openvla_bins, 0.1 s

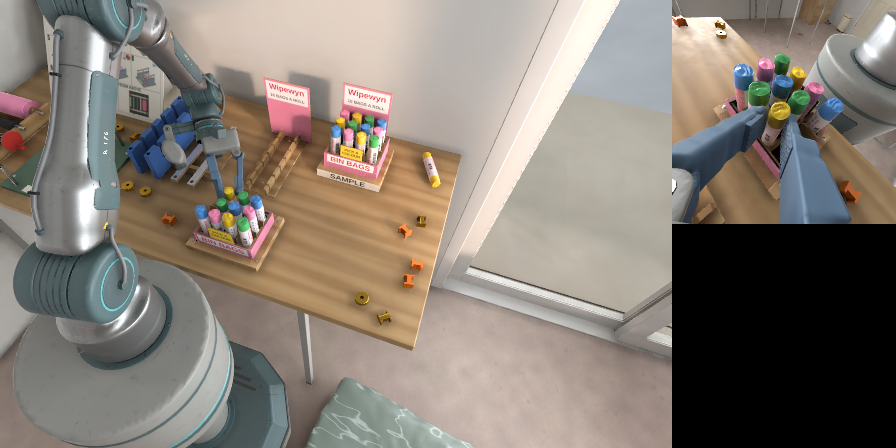R -260 -67 947, 22 97 1, -95 22 -21, 21. Base. Camera 827, 2 -59 -80

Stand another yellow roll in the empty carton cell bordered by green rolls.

128 128 128 128 128 128 89 128 128 128
